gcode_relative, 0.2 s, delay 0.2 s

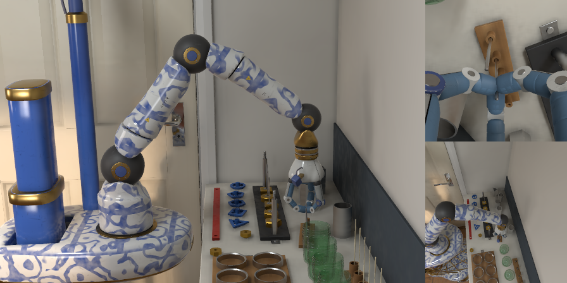R 531 1 85, 1 0 -100, -60 80 0, 0, tips 0 -7 131, 7 3 132, -7 4 132. Base. Camera 326 -1632 720, -2 97 -26, 100 1 -3

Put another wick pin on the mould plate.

G91 G1 X-6.4 Y11.7 Z33.7 A-0.1 B0.2 C-2.2 S0.4
